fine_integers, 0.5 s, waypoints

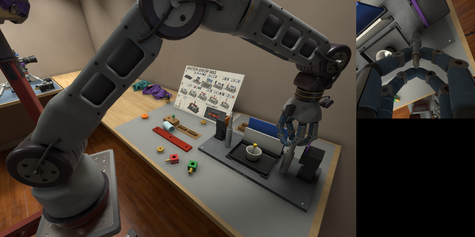R 962 -151 939, 1 0 -100, -18 -98 -1, 8, tips 18 -11 146, 18 13 146, -18 5 145, -18 -4 145. Base. Camera 489 -401 1291, 30 80 -52, 92 -38 -6
96235,-15073,93918,-31252,2762,-199,836,1811,-1105,14566,1842,1331,14592,-1842,537,14523,-1842,-438,14498,0,0,0

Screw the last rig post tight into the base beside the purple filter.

97581,-13895,93918,-24487,19582,-160,9,1803,-514,14372,1842,414,14289,-1842,-263,14223,-1842,362,14198,33,12,5
